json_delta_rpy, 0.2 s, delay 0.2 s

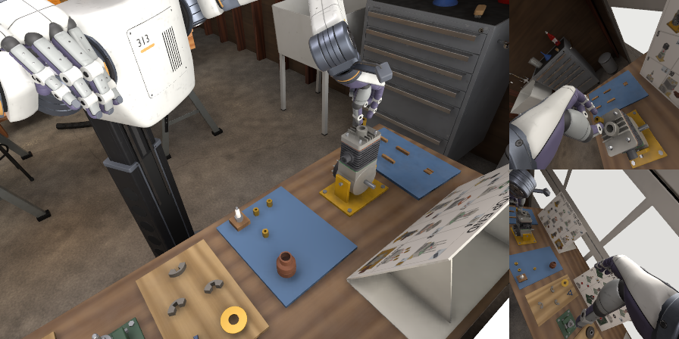R 293 -345 494, 0 0 -100, 100 0 0, 96, tips 15 -12 123, 21 106 124, 4 106 125, -13 107 122, -28 104 102. L 586 106 223, 0 0 -100, -48 -88 0, 9, tips 15 -30 124, 15 -64 125, 6 -44 73, -10 -39 64, -21 -39 59. Base. Camera 659 -577 668, -37 65 -67, 91 41 -10

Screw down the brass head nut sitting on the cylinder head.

{}
